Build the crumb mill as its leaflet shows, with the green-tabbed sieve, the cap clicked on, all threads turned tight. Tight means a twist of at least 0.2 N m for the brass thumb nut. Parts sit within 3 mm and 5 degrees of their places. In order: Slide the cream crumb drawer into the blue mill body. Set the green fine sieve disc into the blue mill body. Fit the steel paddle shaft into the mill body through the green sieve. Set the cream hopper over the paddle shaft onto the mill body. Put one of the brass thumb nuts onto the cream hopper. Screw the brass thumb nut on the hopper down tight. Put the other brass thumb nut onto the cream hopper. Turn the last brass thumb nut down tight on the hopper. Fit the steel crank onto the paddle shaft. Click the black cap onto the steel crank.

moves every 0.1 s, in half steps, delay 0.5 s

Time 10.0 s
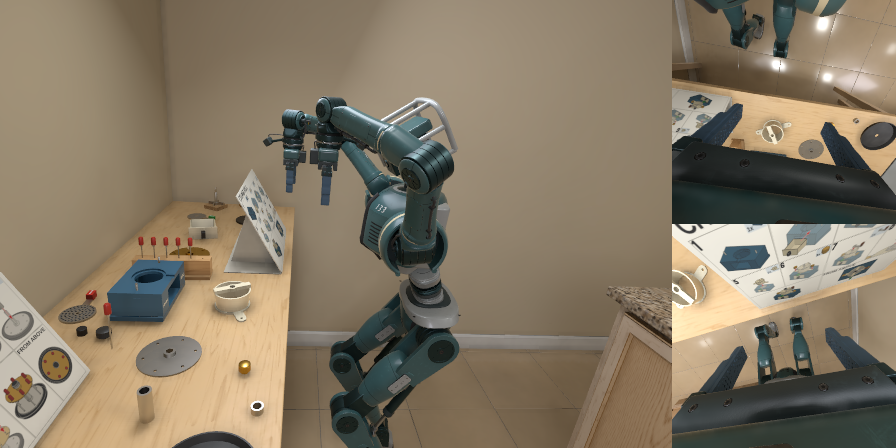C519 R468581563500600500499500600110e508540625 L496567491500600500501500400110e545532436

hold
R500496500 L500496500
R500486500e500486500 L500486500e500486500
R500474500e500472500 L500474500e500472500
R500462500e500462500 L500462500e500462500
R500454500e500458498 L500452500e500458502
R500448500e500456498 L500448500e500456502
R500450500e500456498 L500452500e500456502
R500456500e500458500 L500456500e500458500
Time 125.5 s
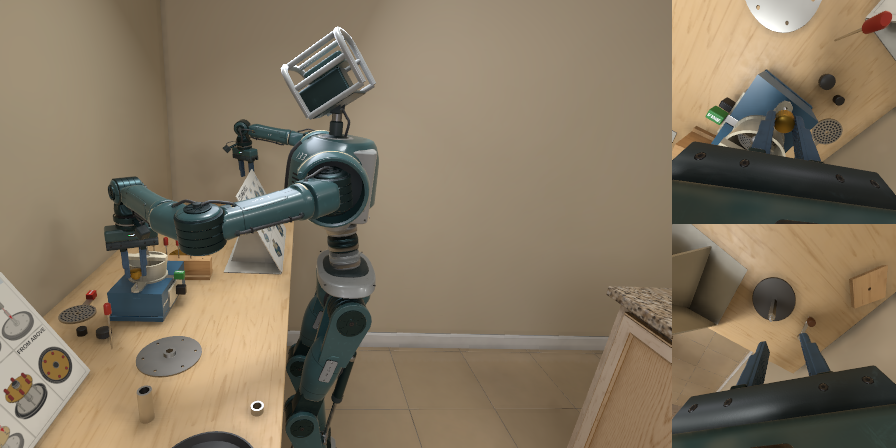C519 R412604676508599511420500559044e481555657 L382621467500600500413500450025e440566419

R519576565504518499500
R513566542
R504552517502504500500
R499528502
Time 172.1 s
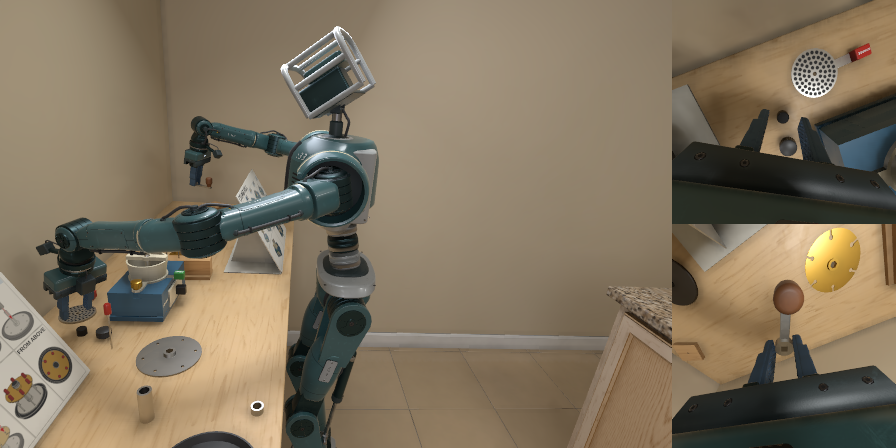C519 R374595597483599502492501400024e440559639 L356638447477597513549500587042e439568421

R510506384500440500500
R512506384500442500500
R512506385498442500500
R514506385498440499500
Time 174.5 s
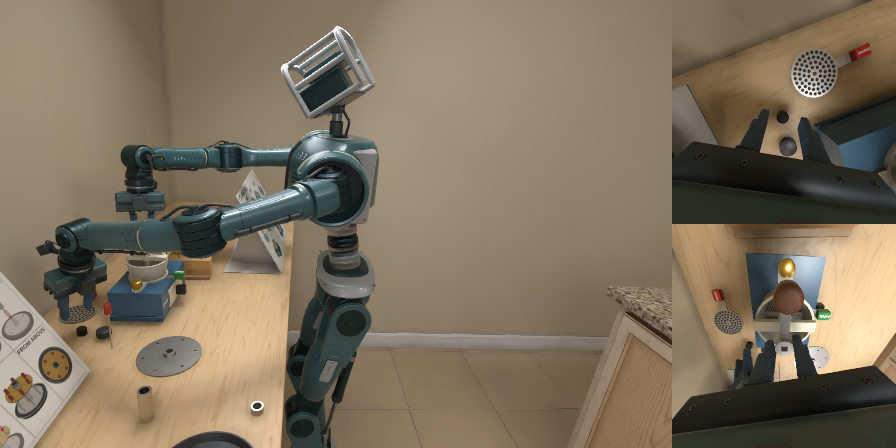C519 R380605486506599484594500533024e417559558 L356638447477597513549500587042e439568421

R500518500
R500516500
R500516500
R500516500
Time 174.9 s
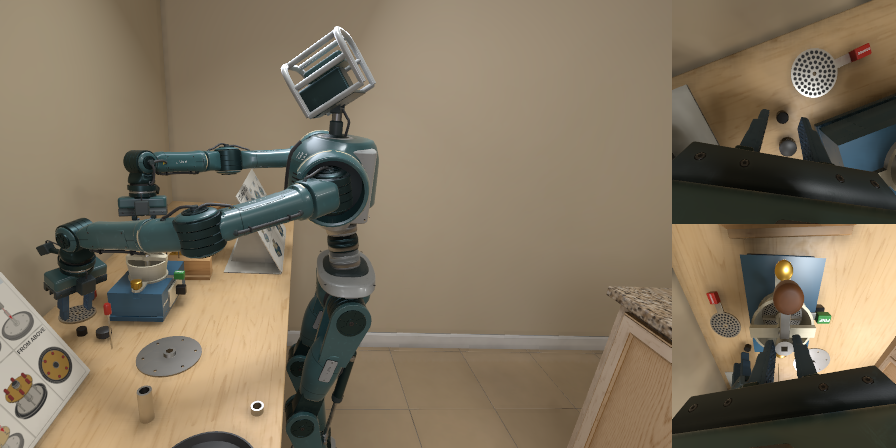C519 R381609487506598483595500532024e417562559 L356638447477597513549500587042e439568421

hold
hold
hold
R500506500500502500512
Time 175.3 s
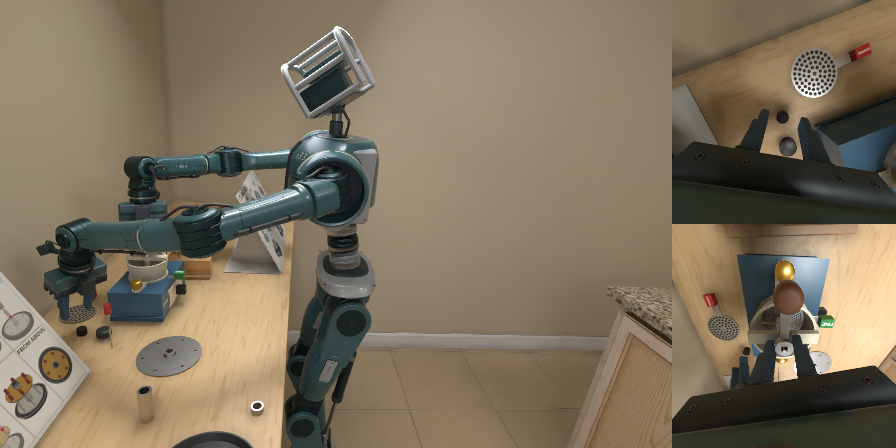C519 R381613486506598483595500532024e417564560 L355638447477597513549500587042e439568421

hold
R500504500
hold
R500488500 L502510500
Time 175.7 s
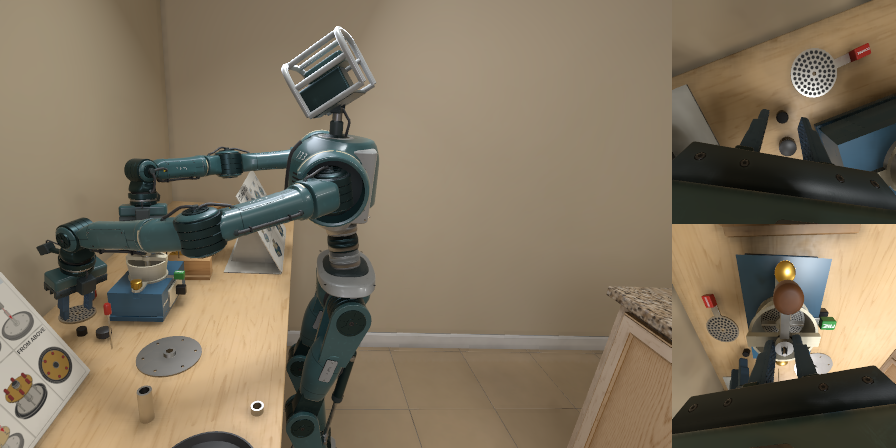C519 R381614487506598483595500532024e417564560 L356638447477597513549500587042e439568421

R500464500 L508532498
R500448500 L510546498
R502448500 L508548498500498500500
R502462500 L502542500
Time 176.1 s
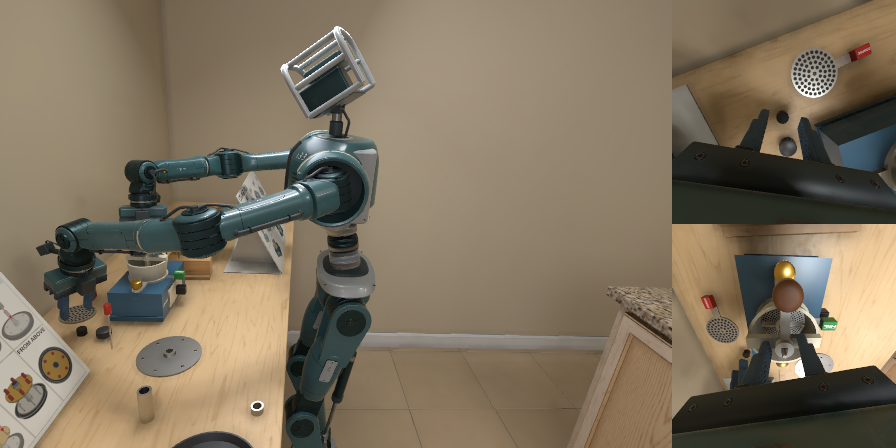C519 R381615487506598483595500532036e417564560 L356638447477597513549500587042e439568421

R500480500 L500542500
L498530500
L500514502
hold
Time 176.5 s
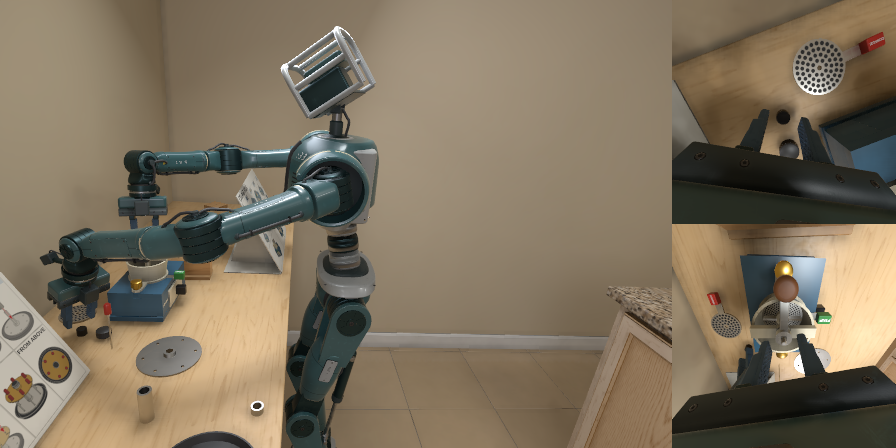C519 R381606487506598483595500532036e417560560 L357645447477597513548500588042e439572421

hold
hold
L500502500500500500460
L500502500500500500460
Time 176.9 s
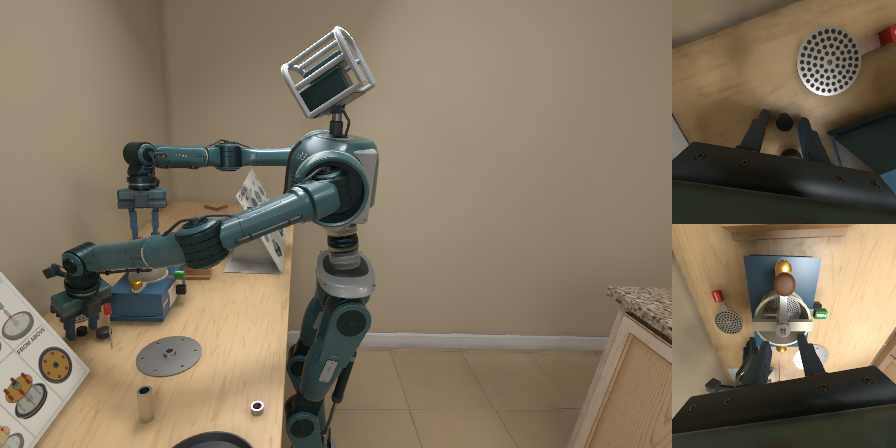C519 R381603487506598483595500532036e417558560 L357651447477597512548500588042e439575423

L500502500500500498463
hold
hold
hold
L500498502
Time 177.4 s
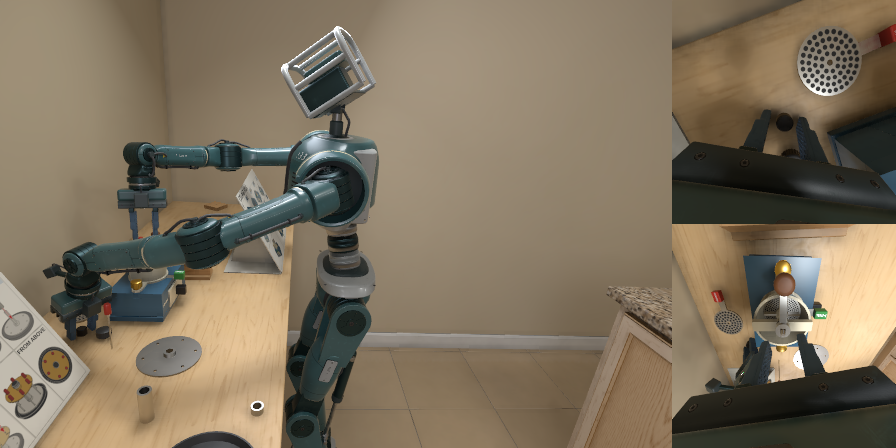C519 R381603487506598483595500532036e417558560 L357651447477597512548500588028e439575423

L500482502
L500460500
L501452498
L502458500
L500476500
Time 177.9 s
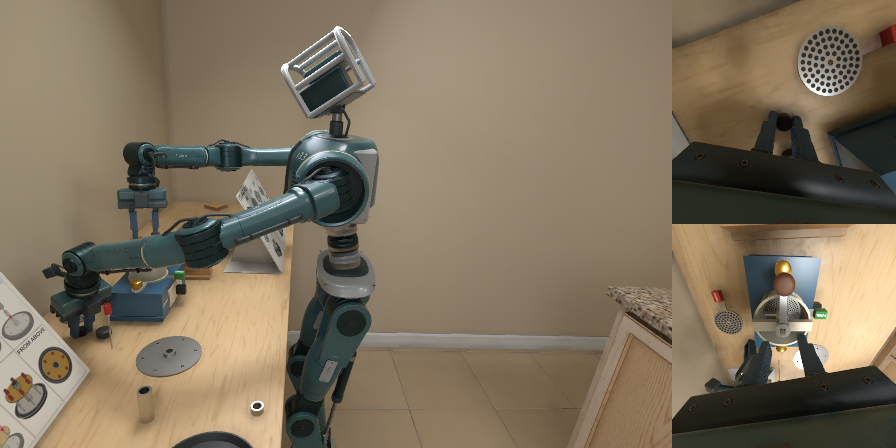C519 R381603487506598483595500532036e417558560 L357651447478597512548500588021e439575423

hold
hold
hold
R512492514 L500476502500504500500
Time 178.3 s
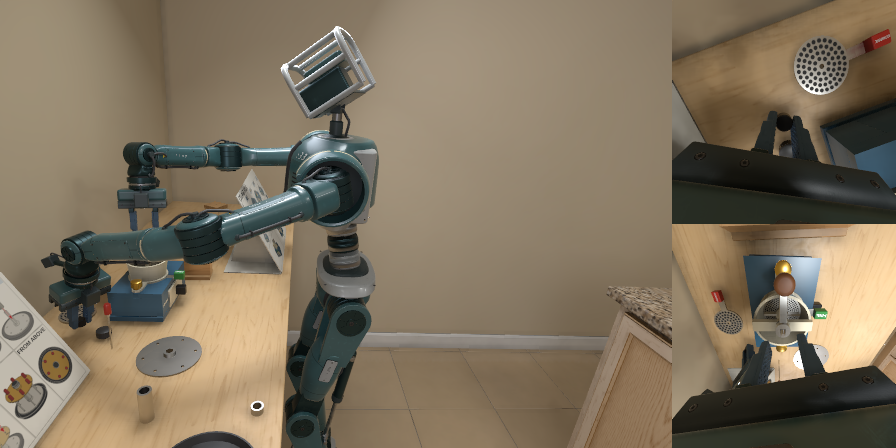C519 R381603487506598483595500532036e417558560 L357643447478597512548500588021e440571421

R525484533 L500450502500508500500
R536474551 L502424501500512500500
R543468563 L502408501500514500500
R548464568 L502398500500516500500
R551464572 L502396501502516500500
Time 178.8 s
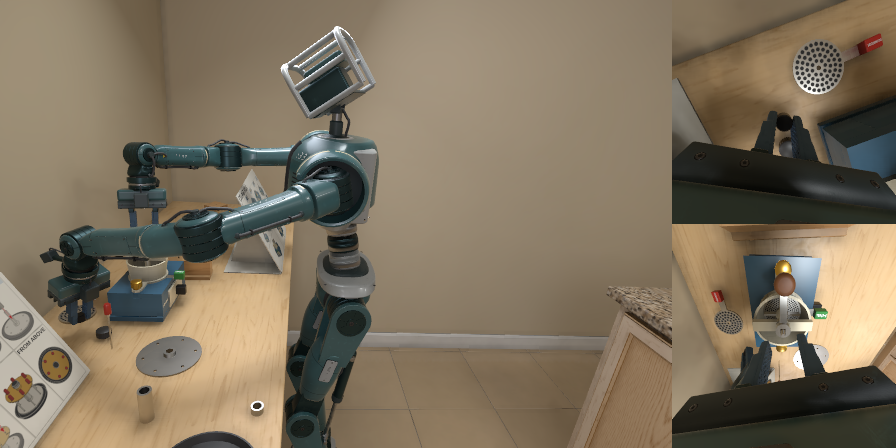C519 R381603487506598483595500532036e416558561 L357642447478597512548500588021e440569420

R550466568 L503394505502516500500
R544468561 L507398511500516500500
R534476545 L517408527498518500500
R522484531 L531422548500520498500
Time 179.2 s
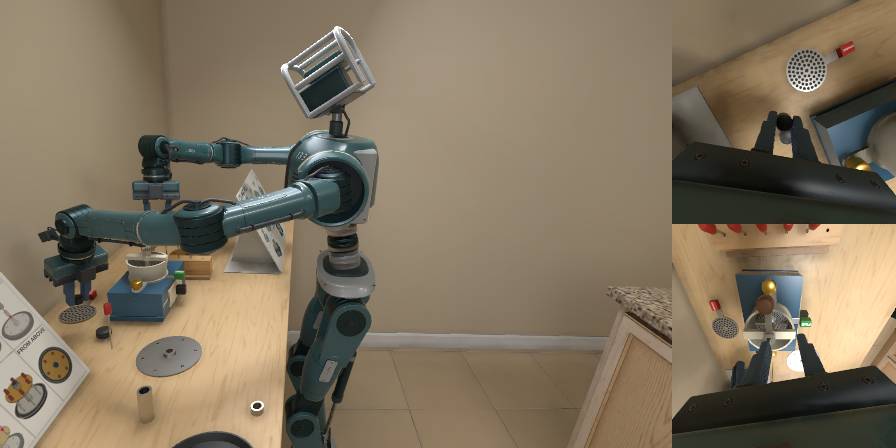C519 R389597498505598483595501532036e414558578 L357624447478597514556500583021e441562417

R512492515 L542448568500520498500
L548472583500518500500
L554492590500516500500
R500500500 L554498592501516498500e497494505
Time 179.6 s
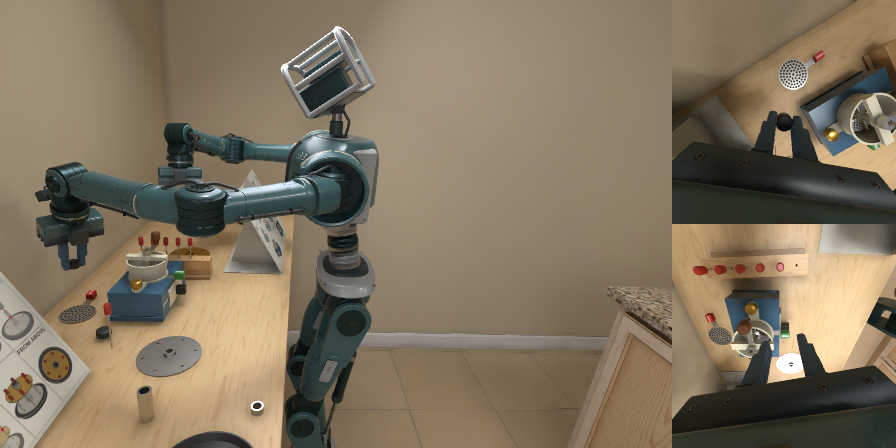C519 R399590512505598483595501531036e415557592 L358602449480596517565500576021e441553417

L554502592501516498500e491490513
L551510588500516500500
L540536568500512500500
L523560544502508500500
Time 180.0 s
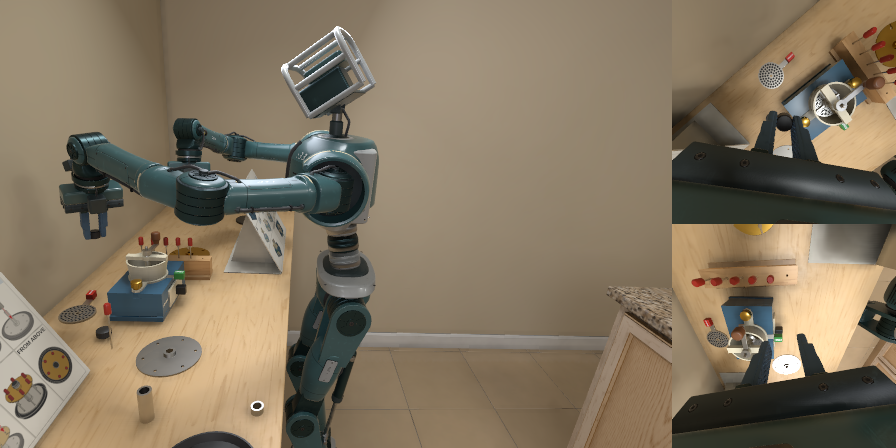C519 R402589515506598483595500532036e415557594 L367592464482597519575501566021e441550417

L511562520
L503546505
R500500500 L500524500500500500500
hold
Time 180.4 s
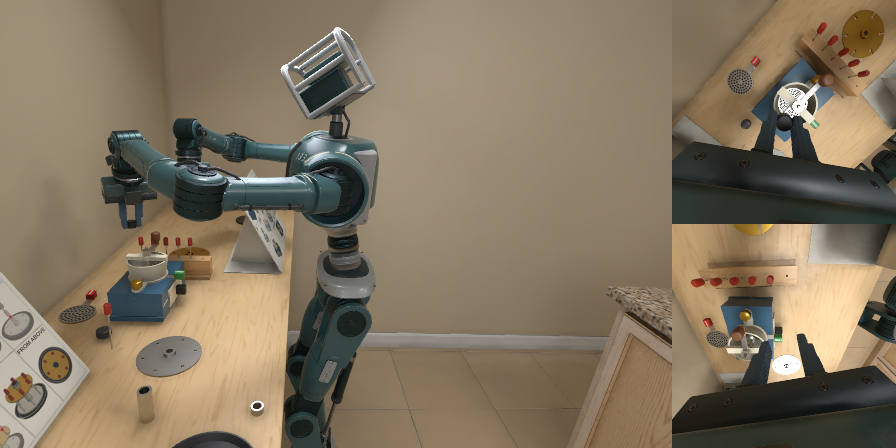C519 R402589515506598483595500532036e415557594 L379595484485597521583501556021e439550419

hold
hold
L500508498500496500500
L497516497
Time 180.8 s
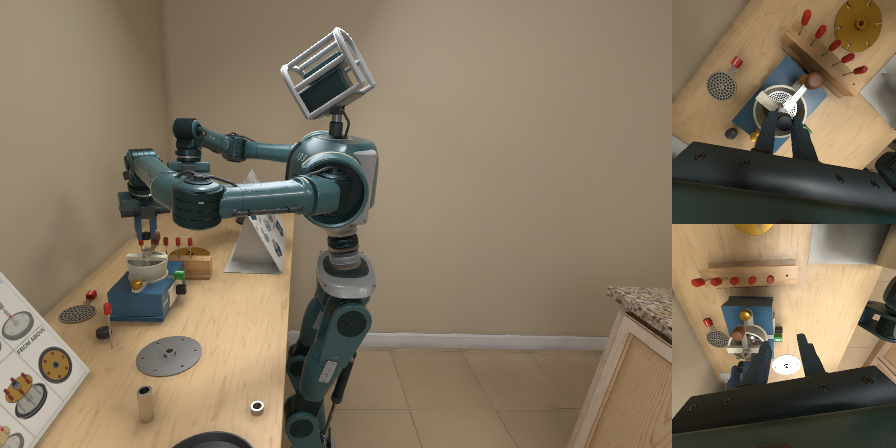C519 R402589515506598483595500532036e415557594 L381605487486596522584500555021e439554419

L498520499500496500500
L500518500
L500516500
L500514498
L500516500
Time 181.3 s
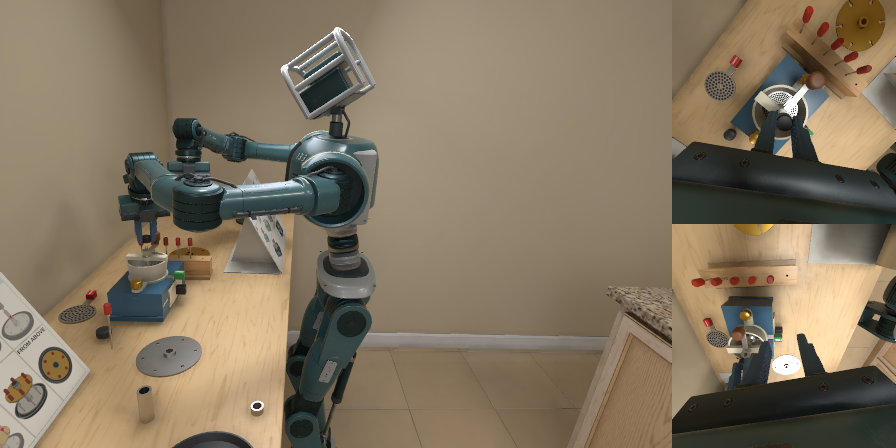C519 R402589515506598483595500532036e415557594 L380606487485596522583500556021e439555419

L500516500
L500518500
L500524500
L500524500
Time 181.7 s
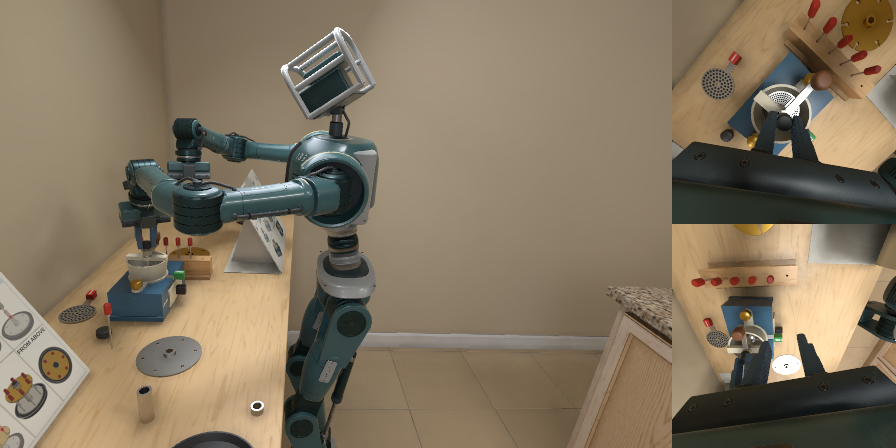C519 R402589515506598483595500532036e415557594 L380610487485596522582500557021e439557419

hold
hold
L502516500
L502506500
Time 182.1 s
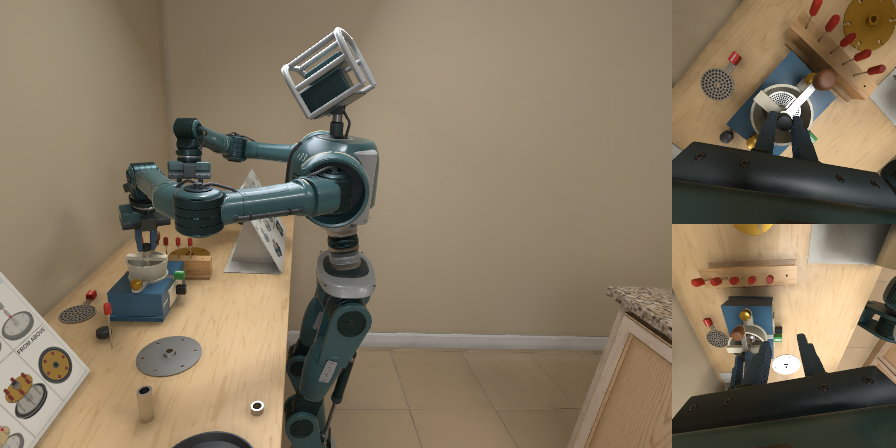C519 R402589515506598483595500532036e415557594 L380611487484596522582500557021e439557419

L500498500
L500490500
L502488500
hold
hold
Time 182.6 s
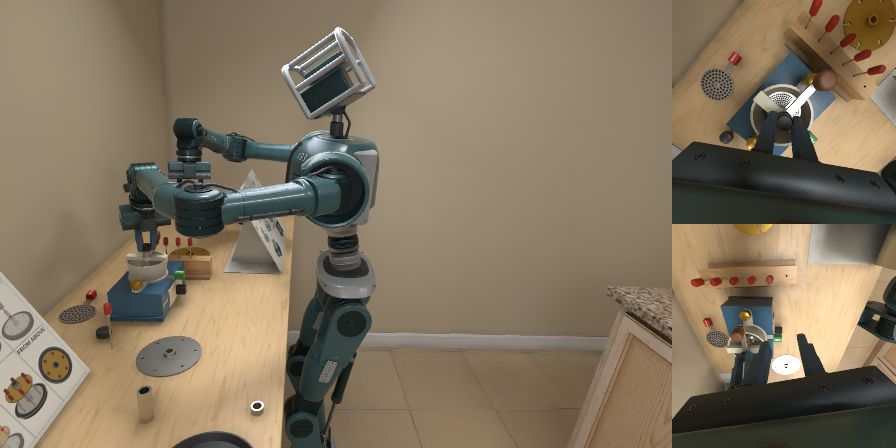C519 R402589515506598483595500532036e415557594 L380611487484596522582500557021e439557419

hold
L500502500
L500506500
L500508500
